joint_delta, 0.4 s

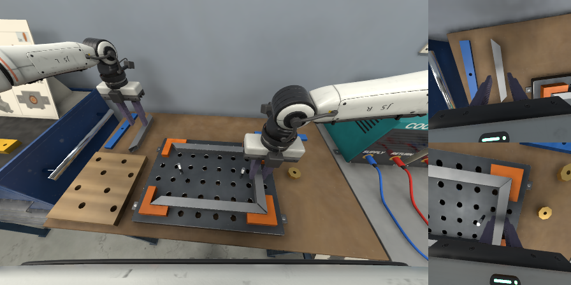R joints 106 39 -111 123 -85 74 -94, 360 -138 902, 1 0 -100, -8 -100 0, 25. L joints 101 35 -114 59 -73 81 17, 593 316 916, -1 0 -100, -7 -100 0, 45. Torso joints 352. Base. Head 0 50. Camera 147 0 1316, 64 0 -77, 0 -100 0

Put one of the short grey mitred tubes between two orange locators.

R489499493499485492504475 B500500500
